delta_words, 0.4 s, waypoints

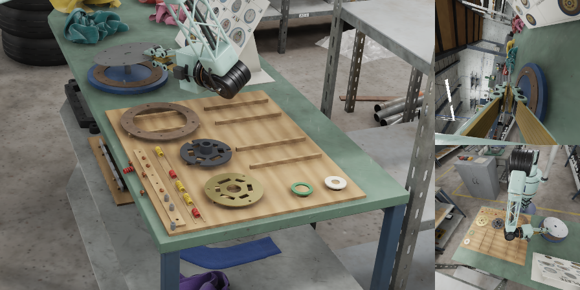R -163 820 1959, -68 13 73, 14 99 -5, 2. Base. Camera 919, 2 50 87, 100 -4 0

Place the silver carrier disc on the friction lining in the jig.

R down 2 cw 1 tipleft 1 close 2 B500500500
